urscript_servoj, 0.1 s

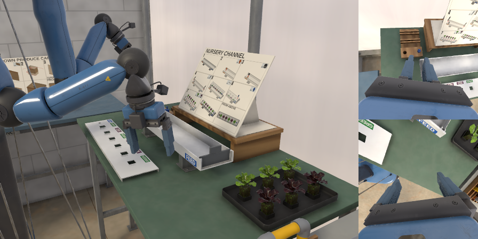R joints -13 16 98 3 -106 114, 537 -93 1008, 12 9 -99, 98 -17 10, 94. L joints 75 -1 139 31 -108 148, 280 537 1150, 59 27 -76, 42 -91 0, 26. Torso joints 806. Base. Camera 758 -739 1321, -21 92 -33, 98 22 -2
servoj([-0.2356, 0.2834, 1.7124, 0.0596, -1.8560, 1.9965]) # right
rq_move(0) # right
servoj([1.3133, -0.0116, 2.4340, 0.5493, -1.8802, 2.5863]) # left
rq_move(185) # left
set_torso([0.806])
set_base([0.000, 0.000, 0.0000])

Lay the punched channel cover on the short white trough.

servoj([-0.2361, 0.2838, 1.7132, 0.0594, -1.8568, 1.9970]) # right
servoj([1.3139, -0.0104, 2.4341, 0.5497, -1.8809, 2.5864]) # left
set_base([0.000, 0.000, 0.0050])
